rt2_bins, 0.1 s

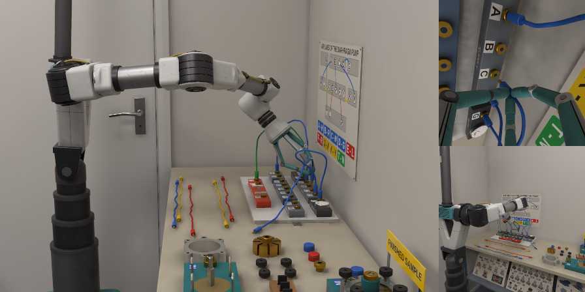R 794 -126 103, 62 -29 -73, 69 -24 68, 3, tips 0 -11 198, 6 2 199, -7 1 199. Base. Camera 350 -1933 583, 8 97 -21, 100 -8 0

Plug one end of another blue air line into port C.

0 128 128 128 128 128 128 255 128 128 128 128 128 128 128 128 128 128 128 128
